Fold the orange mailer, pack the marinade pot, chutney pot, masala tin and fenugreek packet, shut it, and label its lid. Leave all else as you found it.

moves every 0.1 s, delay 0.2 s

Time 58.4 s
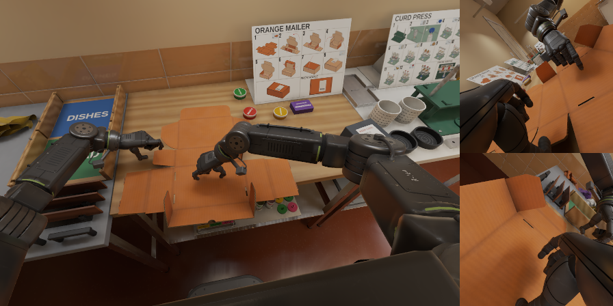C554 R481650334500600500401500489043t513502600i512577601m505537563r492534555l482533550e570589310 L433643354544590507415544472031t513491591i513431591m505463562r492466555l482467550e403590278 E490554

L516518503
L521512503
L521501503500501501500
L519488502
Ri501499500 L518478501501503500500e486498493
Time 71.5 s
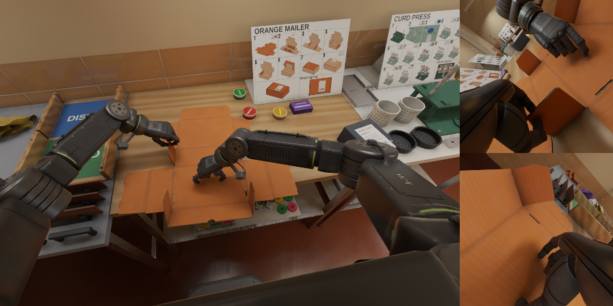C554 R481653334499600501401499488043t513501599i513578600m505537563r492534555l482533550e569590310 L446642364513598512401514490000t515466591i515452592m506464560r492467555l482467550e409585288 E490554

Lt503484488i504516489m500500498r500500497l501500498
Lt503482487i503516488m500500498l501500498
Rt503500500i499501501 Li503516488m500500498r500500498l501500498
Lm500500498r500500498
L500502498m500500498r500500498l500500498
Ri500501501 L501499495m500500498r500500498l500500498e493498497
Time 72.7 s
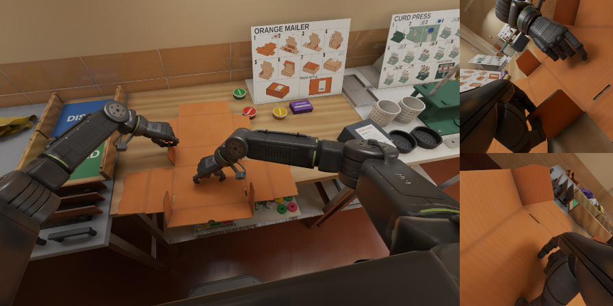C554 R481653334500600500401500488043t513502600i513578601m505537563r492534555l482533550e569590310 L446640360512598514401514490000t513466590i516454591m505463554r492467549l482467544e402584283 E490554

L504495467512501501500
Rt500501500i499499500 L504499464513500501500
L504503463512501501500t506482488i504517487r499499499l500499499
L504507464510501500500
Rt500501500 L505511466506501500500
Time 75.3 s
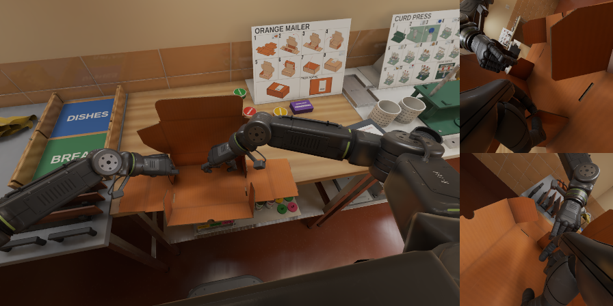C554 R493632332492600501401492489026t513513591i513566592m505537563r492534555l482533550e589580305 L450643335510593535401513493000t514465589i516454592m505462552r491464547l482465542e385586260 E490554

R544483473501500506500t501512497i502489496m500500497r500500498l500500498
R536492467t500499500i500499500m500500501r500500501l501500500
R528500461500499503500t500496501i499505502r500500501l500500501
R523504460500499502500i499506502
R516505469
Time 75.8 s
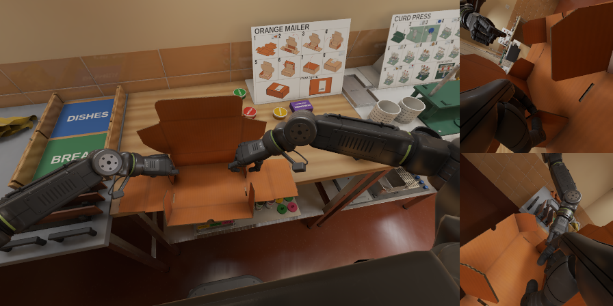C554 R510624323484599503402485489016t513519590i514559591m505537561r492534555l482533549e606574293 L450643335510593535401513493000t514465589i515454592m505462552r491464547l482465542e385586260 E490554

R509503481
hold
hold
hold
hold
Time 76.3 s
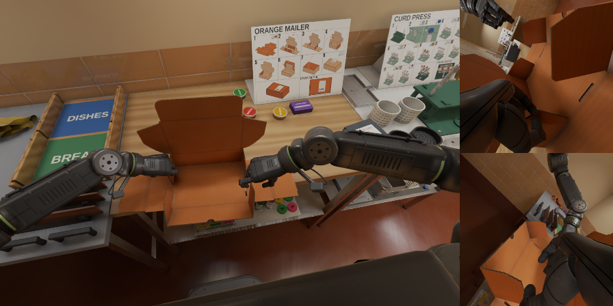C554 R514625314483598503402483488022t514515591i513564592m505537563r492534556l482533550e610572287 L450643335510593535401513493000t514465589i515454592m505462552r491464547l482465542e385586260 E490554

R500500499 Li505518484
hold
R499501499
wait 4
R500508499
R500516500500501500500
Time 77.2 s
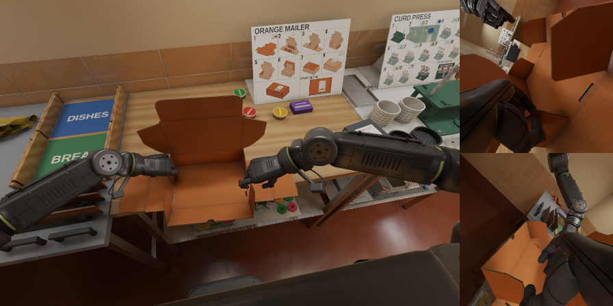C554 R514625314483598503402483488022t514515591i513564592m505537563r492534556l482533550e610572288 L450643335510593535401513493000t514465589i515454592m505462552r491464547l482465542e385586260 E490554

R500523500
R499526500
R500527499500501500500 Lt505484492i505518483
R500526499
R500519499
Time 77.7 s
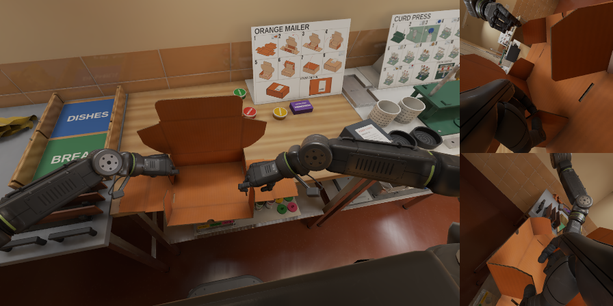C554 R514633315483598502402483489022t514515591i513564592m505537563r492534556l482533550e609575287 L450643335510593535401513493000t514465589i515454592m505462552r491464547l482465542e385586260 E490554

R500511499501501500500
R500504499
Rt500503500i500497500
Rt501505500i501495500
Ri501495500
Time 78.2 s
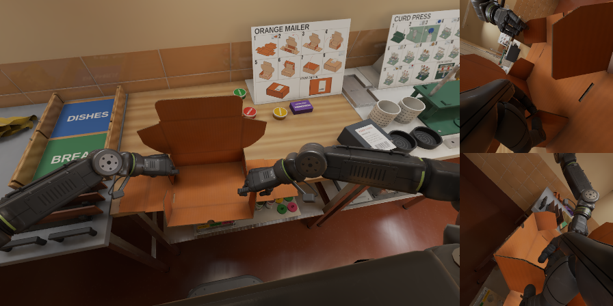C554 R514638314483598503402483490021t514516591i513563592m505537563r492534556l482533550e608577287 L450643335510593535401513493000t514465589i515454592m505462552r491464547l482465542e385586260 E490554

Ri501495500
Rt500502500i500495500
Rt500502500i500495500
Rt500503500i500495500 Lt505485493i505519482
Rt500503500i500495500
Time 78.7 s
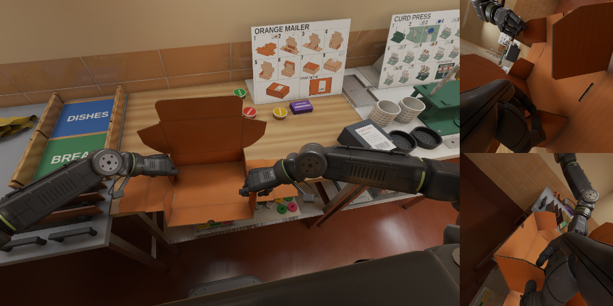C554 R514638314483598503402483490012t514521591i514555592m505537563r492534556l482533550e608577287 L450643335510593535401513493000t514465589i515454592m505462552r491464547l482465542e385586260 E490554

Rt500503500i501495500
Rt500504500i501495500
Ri501495500
Rt500504500i500495500
Ri500495499
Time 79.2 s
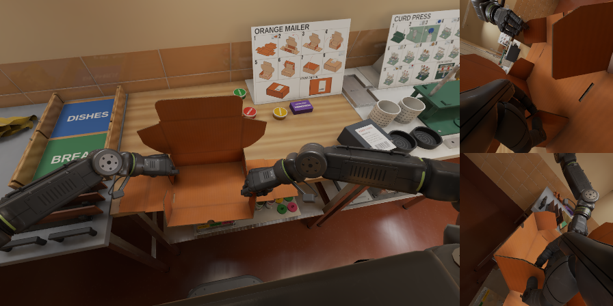C554 R514638314483598503402483490003t514526591i516547592m505537563r492534556l482533550e608577287 L450643335510593535401513493000t514465590i516454592m505462552r491464547l482465542e385586260 E490554

Rt500504499
Rt500505499
Rt500503498i500497498
Rt501509495i502491494m500500498r500500498l501500499
Rt502515490i503486489m500500497l501500498
Rt503517489i504485488r500500497
Rt503518489i504484488m500500497l501500498
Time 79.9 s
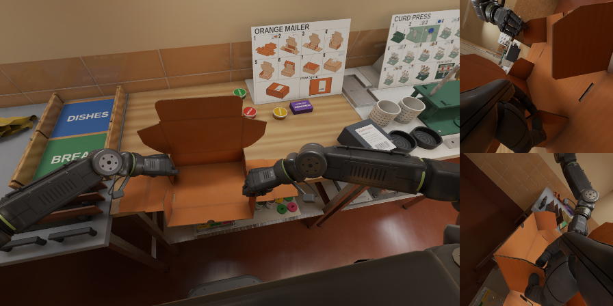C554 R514638314483598503402483490000t515530590i516542591m505537561r492534554l482533548e608577287 L450643335510593535401513493000t514465590i516454592m505462552r491464547l482465542e385586260 E490554

Rr500500498l501500498
Rt503518488m500500497r500500498l500500498
Ri504484487r500500498l500500498
R499500505499500500500
R498501516497500500500m500500498r500500498l500500498
R496502526496500500500
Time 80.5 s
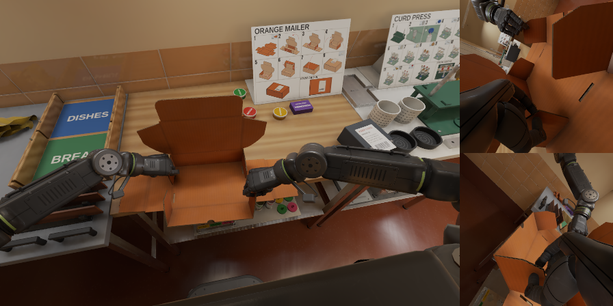C554 R514638315483598503402483490000t515530591i516542591m506537557r492534551l482533545e608577287 L450643335510593535401513493000t514465590i516454592m505462552r491464547l482465542e385586260 E490554

R494505533495500500500e482507519 Lt506485493i505519481
R494510534495500500500m500500498r500501498l500501499
R494514532495500499500
R495517529496500499500
R496519525496500500500
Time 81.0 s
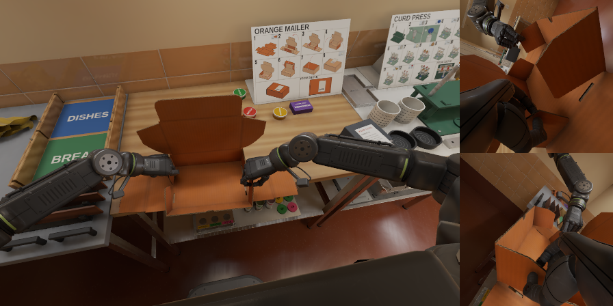C554 R512640326483598496402483491000t517530591i516542591m506538553r492534548l482534543e602580293 L450643335510593535401513493000t515466590i516454592m505462552r491464547l482465542e385587260 E490554

R497517519497500500500t500518489m500500499r499501499l500501500
hold
R499507506
hold
hold
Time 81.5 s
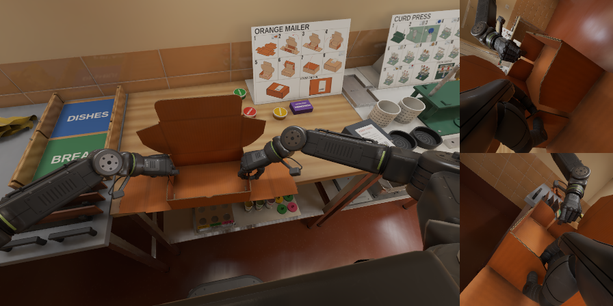C554 R511645332484598492402483492000t517530590i516542592m506537553r491535547l482535543e597584297 L450643335510593535401513493000t515466590i516454591m505462552r491464547l482465542e385586260 E490554

hold
hold
L501501498508500501500
Rt499518489i504484486r500501500 L501502498516500502500
L501502498522500502500
L501502498525500503500
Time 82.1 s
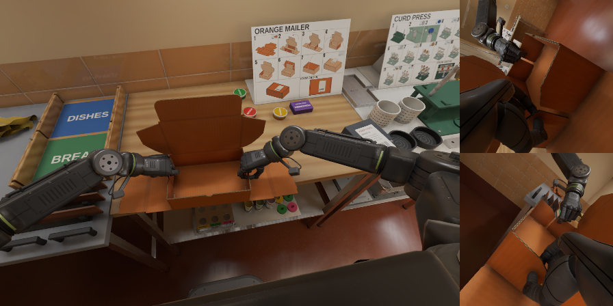C554 R511645333484598492402483492000t517530590i516542592m506537553r491535547l482535543e596584297 L450643335509592538401513494000t515466591i516454591m505462552r491464547l482465542e384587259 E490554

L501503498526500503500
L501503498527500503500
L502503498527500503500t503482490i505517484
L502504498527500503500
L502504499527500503500
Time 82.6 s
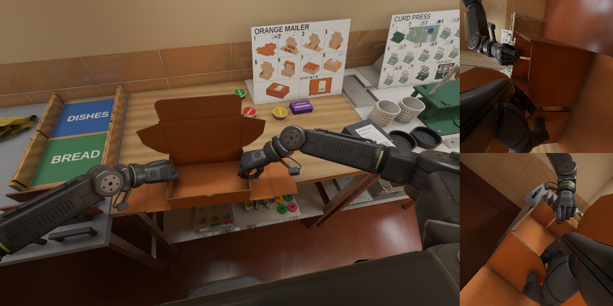C554 R511645333484598492402483492000t517530590i516542592m506537553r491536547l482535543e596584297 L450644336506575565401510497000t517467591i516455590m505462552r491464547l482465542e382589251 E490554

L503504499525500502500
L507504500518500502500
L510503500511500501500
Rt498517489i504483485 L510503500
hold
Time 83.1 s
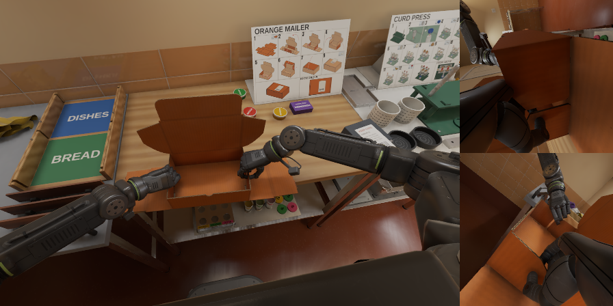C554 R511645333484598492402483492000t517530591i516542592m506537553r491536547l482535543e596584297 L451643337504552585400507500000t517467591i516455590m505462552r491464547l482465542e385595246 E490554

hold
hold
hold
Rt498515492i503486488
Rt498513495i502490495m500499503
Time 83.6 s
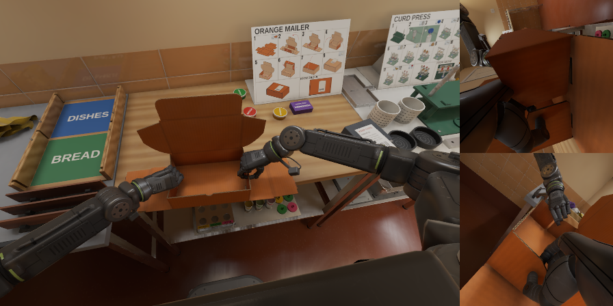C554 R511645333484598492402483492000t517530591i516542592m506537553r491536547l482535543e596584297 L452643337503551586400507499000t518467591i516455590m505462552r491464547l482465542e386597244 E490554

Rt497502507i499505510m499499520r500495509l501497503
Rt496480515i499530516m498513542r500500535l503495520 Lt501482490i505517485
Rt496463511i500540510m497540547r498533553l500509541
Rt498463504m498557539r495557542l495542542
Ri502518497m499548515r496552520l492554522
Ri501504499m501532501r501530500l495538502
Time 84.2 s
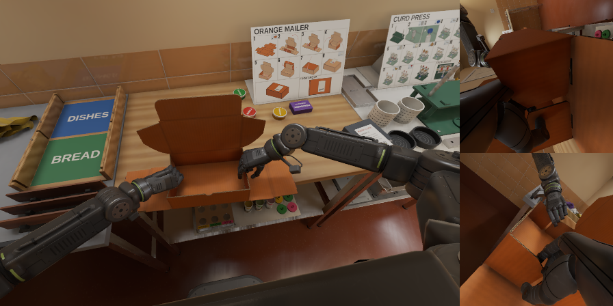C554 R511644333483598493402482492048t513506605i516580606m503552599r489547595l483534577e596584298 L452643338503551586400507499000t517467592i516455590m505462552r491464547l482465542e386597245 E490554

Rt500496499m502520497l499516495
Rm501505499r502504499l501506497 Lt501482488
Ri499500500m500497500l500507497
R500499499t500503501i499499500m500494501r500499500l499498501
R502485500502500501500t500511501i500494501m500490500r500493500l499494503
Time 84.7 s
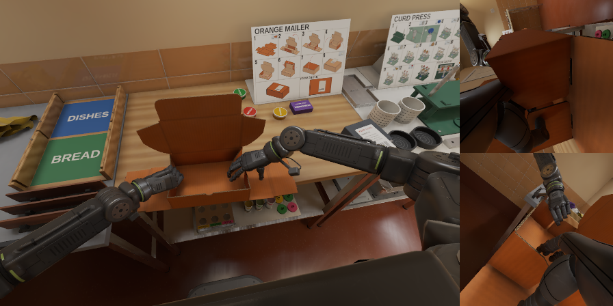C554 R511645333483598492402483492080t512490603i518589604m504594605r490590602l478584588e596584297 L452643337503551586400507499000t517467591i516455590m505462552r491464547l482465542e386597244 E490554

R505466500504501502500t500515501i500488501m500487500r500488500l500490504
R513454501505503505500t500512500i500486500m500488500r500488500
R520453500505505507500t500509500i500488500m500487500r500488500l500495501
R533464499503509510500i500495500m500495500r500495500l499498500
R544477498502512512500i500497500m500495500r500495500l499500499
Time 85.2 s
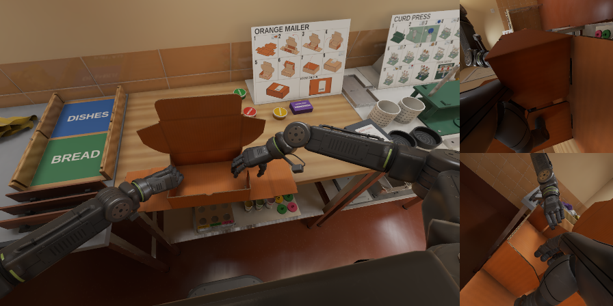C554 R513636333481598497402481493058t512505605i517574605m504577605r490577602l478573592e602579294 L452643337503551586400507499000t517467591i516455590m505462552r491464547l482465542e386597244 E490554

R553490497501515514500t500505500i500497500m499500500l499502499
R557501496501516516500t500499500i500499500r500499500l499504499
R559511496501517516500t500499500m500498500r500499500l499503499
R560520496502516517500l499503499
R560527496503516517500l500502499 Lt500481488i504517486
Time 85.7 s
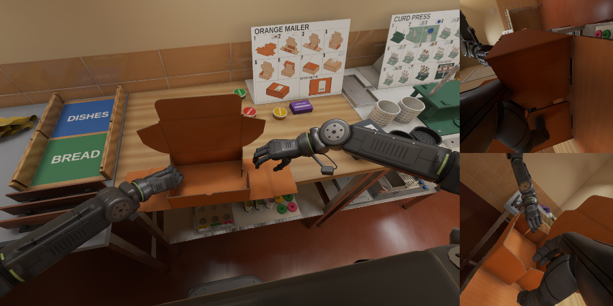C554 R529629333464593504407464508048t512510605i518569605m503572605r490571602l477570593e615572279 L452643337503551586400507499000t517467591i516455590m505462552r491464547l482465542e386597244 E490554

R558531496504515518500l500503499e508514463
R548527496503513514500e504519468
hold
R517510498
R506504499
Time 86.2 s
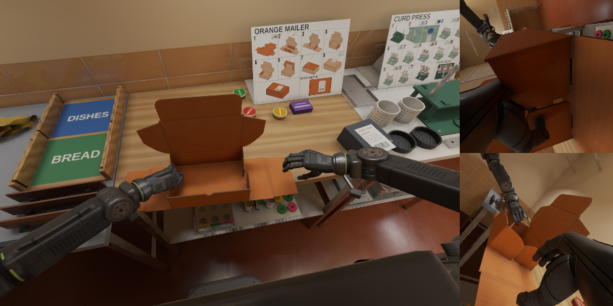C554 R549638332447583515420445523048t512509605i518570605m504570605r490570602l478569593e619575266 L452643337503551586400507499000t517467591i516455590m505462552r491464547l482465542e386597245 E490554

hold
hold
R499522499e491523494
R497542498500501500500e482543490
R489546496e478550488
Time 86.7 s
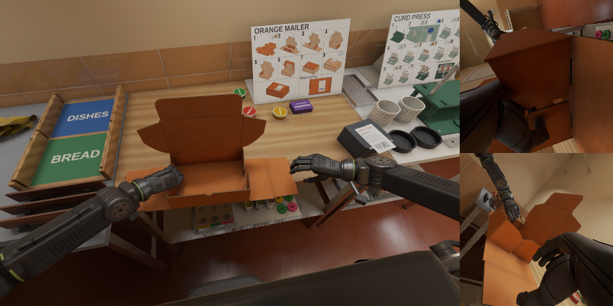C554 R552639331446582517422443524048t512509605i518570605m504570605r490570602l478569593e619577265 L452643337503551586400507499000t517467591i516455590m505462552r491464547l482465542e386597245 E490554

R481534496500502500500e480541489
R479508496e490521490 Lt499481487
R481485499e499505492
R483464501e505494492
R483450504e508488495
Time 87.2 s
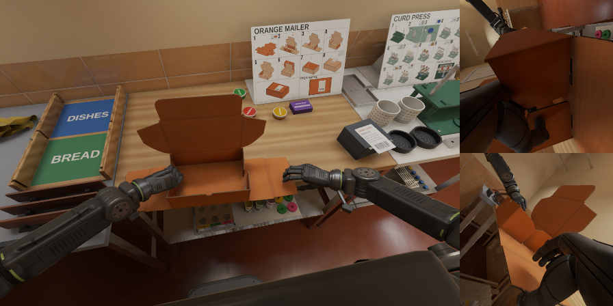C554 R547651331445582517422443526049t512508605i518570605m504570605r490570602l478569593e613590261 L452643337503551586400507499000t517467591i516455590m505462552r491464547l482465542e386597244 E490554

R476442506500498499500t501502500e509482505
R467439508500496497500t501504500
R457441508499493495500
R450446507499491494500t500504500
R442454505498490493500
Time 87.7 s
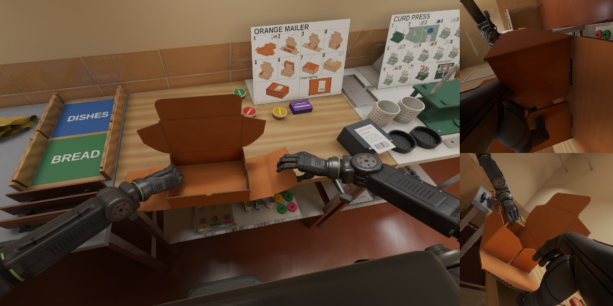C554 R539632333447583516420445524050t513507605i518570605m504570605r490570602l478569593e616583264 L452643337503551586400507499000t517467592i516455591m505462552r491464547l482465542e386597245 E490554

R436463504498489492500
R431473504499489492500
R428483504499489492500t500503500
R431495504499490493500
R435505504499491493500
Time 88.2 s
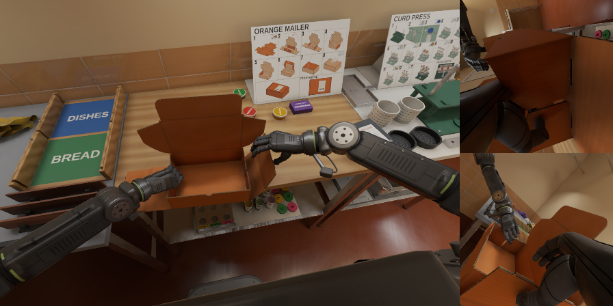C554 R516618334454588507413453514049t513509605i518570605m504570605r490570602l478569593e608585281 L452643337503551586400507499000t517467591i516455591m505462552r491464547l482465542e386597245 E490554

R443516504500492493500l499503499 Lt499481486i504517487
R451524504500494492500e457516531
R463533502501494491500t499504499
R473540500501495489500
R484545498501494487500t499504500
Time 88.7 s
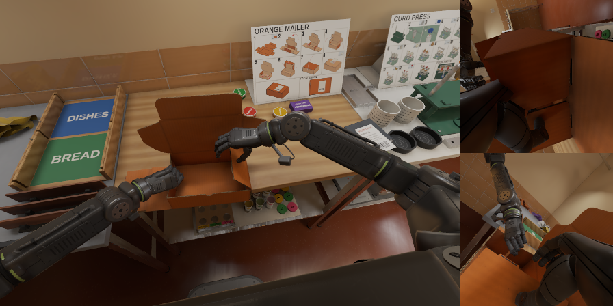C554 R494621336463593501407463504049t514508605i518570605m504570605r490570602l478569593e591593296 L452643337503551586400507499000t516467591i516455591m505462552r491464547l482465542e386597244 E490554

R493542498500495487500t499502500
R502512500500499495500
R511479501500503506500t499498500i500502500m500502500r500502500l500500499
R525455503501507512500t499492501i500506500m500506500r500506500l499508498
R539447505501509514500t499489501
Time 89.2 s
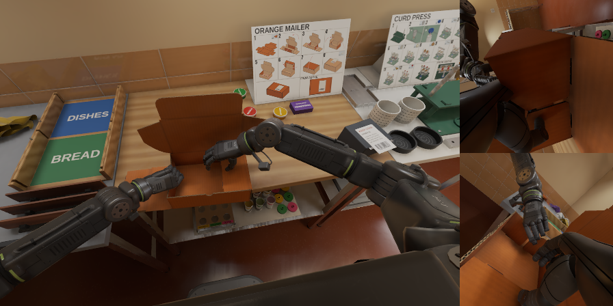C554 R490634336475597499403475498045t513512604i518570605m504570605r490570602l478569593e586594298 L452643337503551586400507499000t516467591i516455591m505462552r491464547l482465542e386597244 E490554

R553452506501508513500t500490500
R562460506500507513500
R568472506501505513500t501497499
R570483505501505514500
R572497505502505515500t501502500
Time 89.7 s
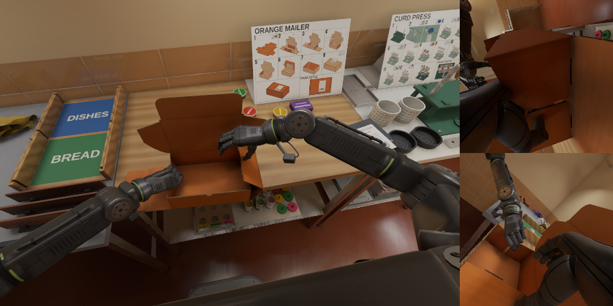C554 R505616338459591504409459508063t512500604i518576605m503575605r490576602l477577591e603587288 L452643337503551586400507499000t516467591i516455591m505462552r491464547l482465542e386597244 E490554

R573509504502506517500e528492455
R574519504503506518500t500503500
R571523503503507518500
R553519502503506514500t500501500
R532512501
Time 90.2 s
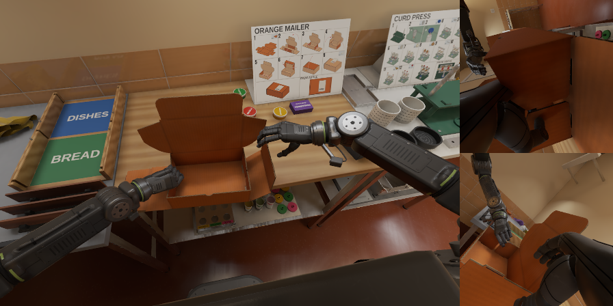C554 R532617340442581509420441512060t513502604i518576605m503576605r490576602l477577591e613585271 L452643337503551586400507499000t516467591i516455591m505462552r491464547l482465542e386597244 E490554

R514505500
Lt499481485i504516488
hold
hold
hold
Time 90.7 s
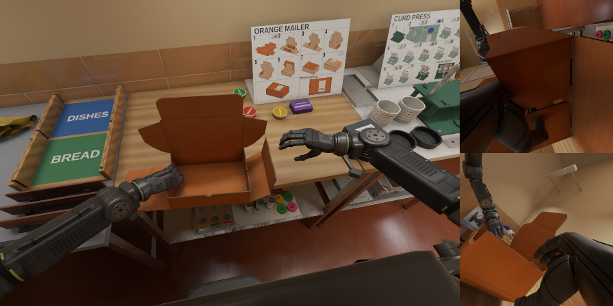C554 R542621340435574513427433514060t513503604i518576605m503575605r490576602l477577591e613587267 L452643337503551586400507499000t516467591i516455591m505462552r491464547l482465542e386597245 E490554

R499520497500501502500
R496539494500502504500
R487549492501502505500
R476546492501500505500
R463535492501498504500
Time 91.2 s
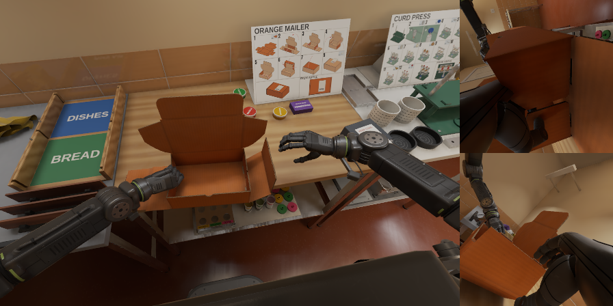C554 R542627340433573514429432515060t513503604i518576605m503576605r490576602l477577591e610593265 L452643337503551586400507499000t516467591i516455591m505462552r491464547l482465542e386597244 E490554

R454524493501496503500
R451511494501494502500
R452502495500492501500
R455494499500489498500e484505525
R458490501500487495500
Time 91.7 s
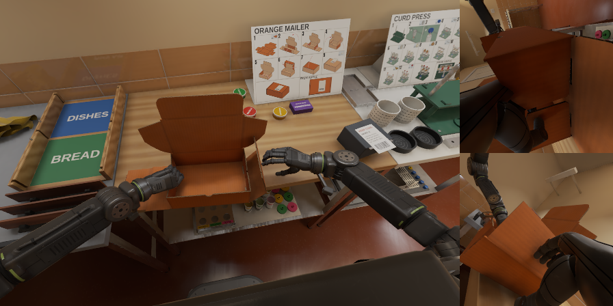C554 R527638337429569512432428512060t513503604i517576605m503575605r490576602l477577591e600603268 L452643337503551586400507499000t516467591i516455591m505462552r491464547l482465542e386597244 E490554

R462490501500487489500
R466493499499488484500t500499500m500501500r500501500l500501500
R470499497500490480500i500501500
R475505495500491478500m500501500
R481512492501493478500
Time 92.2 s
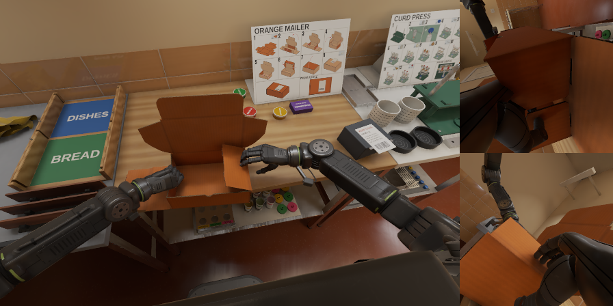C554 R512636337436577501423436501061t513503604i517576605m503576605r490577602l477577591e596601279 L452643337503551586400507499000t516467591i516455591m505462552r491464547l482465542e386597244 E490554

R487518490501494478500t500504500i500497500m500497500r500497500l500497501
R492518491502496480500t500510500i500495500r500494500l500496501
R496515495502498482500
R499511497502499484500t500508500i500494500m500497500r500495500l500497500
R500510499501500485500t501508500i500494500m500496500r500499500l499498499e498490513
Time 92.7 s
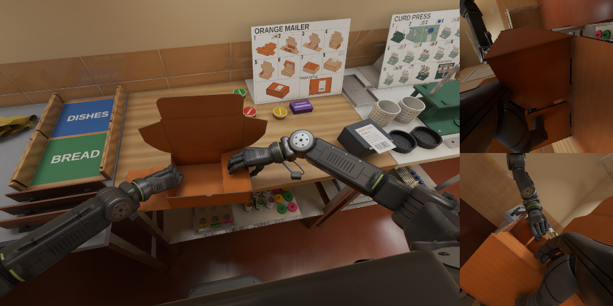C554 R507641334459591497409459493055t512507604i517575605m503575605r490573602l477572593e595597287 L452643337503551586400507499000t516467591i516455591m505462552r491464547l482465542e386597244 E490554

R500509499501500486500t501508500m500496500r500499500l499499499
R500508499501500487500i500495500m500497500r500499500l499499498 Lt499481484
R500507499501500488500t501507499i500495500m500497500l500499499
R500506499501500489500m500497500l500498500
R500506499501500489500t501508499i500495500m500497500r500499500l500498500
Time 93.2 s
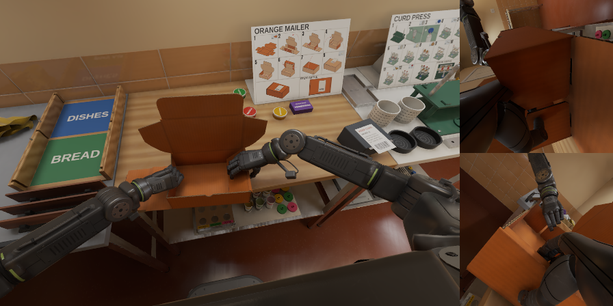C554 R507645334477597498403477492045t512512604i517569605m503571605r490570602l477568592e594594291 L452643337503551586400507499000t515467591i516455591m505462552r491464547l482465542e386597244 E490554

R500505500501500489500t501509499i500494500m500496500l500497500
R501506500501500490500t501510499i500494500r500499500
R501506500501500490500t501510499i500494500m500497500r500498500l500498500
R501506499501500491500t501511499i500494500m500496500l500498500
R501506499500500491500t501512498i500493499m500496500r500498500l500497500
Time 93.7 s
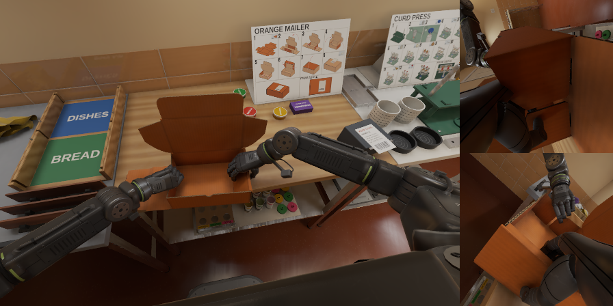C554 R508647334492600500401492492034t513518604i517564605m503566605r490569602l477564592e592593294 L452643337503551586400507499000t515466591i516455591m505462552r491464547l482465542e386597245 E490554

R501506500500500491500t501513498i500493499m500496500r500498500l500497500
R501506499500500492500t501515497i500493499m500496500r500498500l500497500
R502505499t501515496i500494499m500496499r500498500l500497500
R502503499500500500500t502516495i500493499m500496499r500497500l500497500
R502502499500499503500t502516495i500493499m500496499l500497500
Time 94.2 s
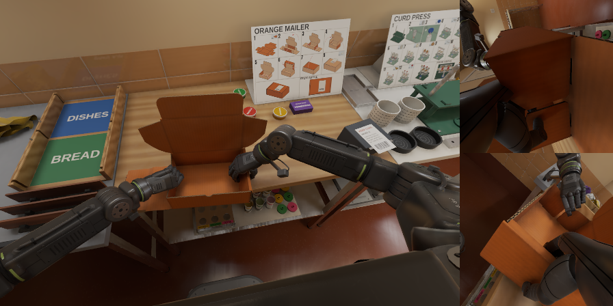C554 R509649334503600500400503492021t513524603i517557604m503559605r490566602l477560592e590592296 L452643337503551586400507499000t515466591i516455591m505462552r491464547l482465542e386597244 E490554

R502502499500499505500t502516495m500497500r500497500
R502501499499499507500t502517494i500494498m500497499r500497499l500498500
R502500499499500510500t502517494i500493498m500497500r500497499l500497500
R501499499498500512500t502517494i500492498m500497500r500497500
R501498499499500513500t502517494i500492498m500497500r500498500l500498500
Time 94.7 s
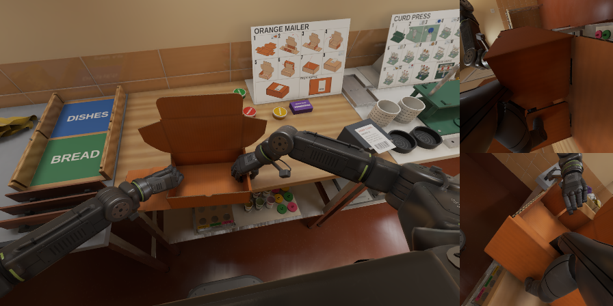C554 R511649334500600500400500491010t513530602i517552604m503554603r490561602l477556592e592592294 L452643337503551586400507499000t515466591i516454591m505462552r491464547l482465542e386597244 E490554

R501497500499500513500t502516494i500490497m500496499r500498500l500498500
R501497500499500513500t502518492i500489496m500496499r500497500l500497500
R501497500499500513500t502520491i499487495m500495498
R502496500499500513500t502521490i499486494m500494498r500497500l501498500
R503496500499501514500t502523488r500497499
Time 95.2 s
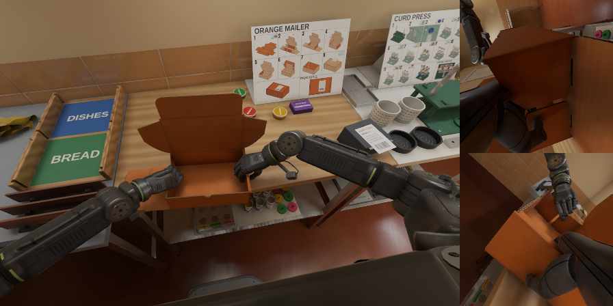C554 R511649334484599499402484491004t513533602i518550604m503551604r490558602l476553592e595594290 L452643337503551586400507499000t515466591i516454591m505462552r491464547l482465542e386597244 E490554

R504496501499501514500t502525487m500496499r500497499
R503496501499502512500t502527486
Rt502529485i500489495m501498499r500498500
hold
Ri500490496 Li503516489
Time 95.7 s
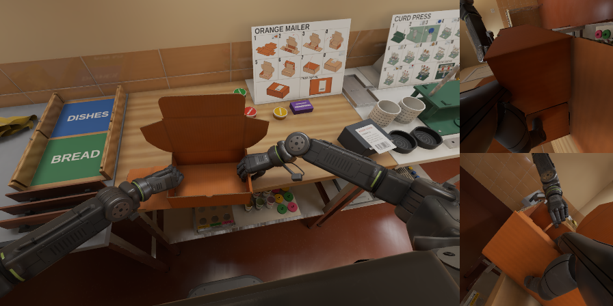C554 R512648333472596497405472490005t514530603i517547603m503548603r490554601l477554592e596595288 L452643337503551586400507499000t514466590i516454591m505462552r491464547l482465542e386597244 E490554

Rm500499499r500499500
Rr500498500
Rt501527487i499492497r500499500
R501502500500503501500t500522491i499495498m500501501l499497499
R501507500500503499500t499519493i499497499m500502501e500499501
R501511499500503496500t498516494i499498499m500502501l500498500
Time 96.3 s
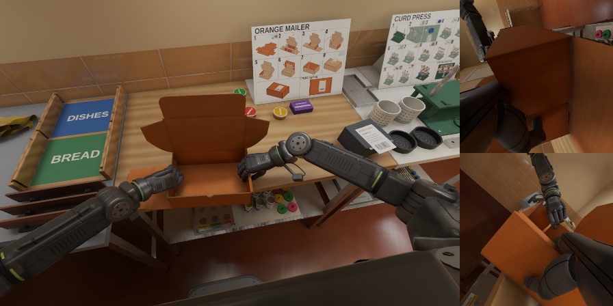C554 R512648333472596497405472490005t514530604i518547604m504548603r490551601l477554592e596595288 L453643337503551586400507500000t514466590i516454591m505462552r491464547l482465542e386597244 E490554

R501515499500503495500t498513495i499499499r500501501l500499500
R501519498500503493500t498511496l501499500
R501522498500504493500t500511497i500497499l500499500
R501521498t500510497i500497499l501499500
Rt501510497r500499500l501500500
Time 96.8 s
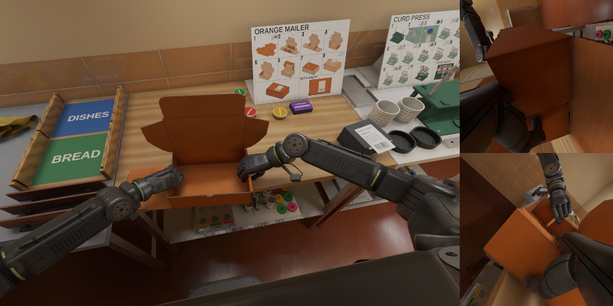C554 R512650334481598501402481491006t513531603i517549604m504550604r490552602l476555592e596594290 L453644338503551586400507499000t513466590i516455592m505462552r491464547l482465542e386597246 E490554

R501499501500500501500t501509497 L501500501500500500500
hold
Rr500499500
Ri500497499
Rt500509497
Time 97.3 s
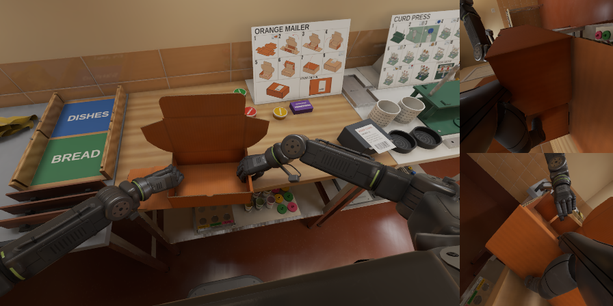C554 R512650334483598502402483491006t514531603i517549604m504550604r490551602l477556592e596593290 L452643338503552585400507499000t513466590i516454592m505462552r491464547l482465542e386597245 E490554

R500500499499500500500t500506498i500498500
R499500499499501497500t500502500i500499500
R499500498498501494500t500499500i500501500m500501500r500501500l500501500
R499500498498502492500t500499500m500502500r500502500l500502500 Lt503481485
R498500497498502491500t500498500i500502500m500503500r500503500l500503500
R498500498499502490500t500498500i500503500m500503500r500503500l500503500
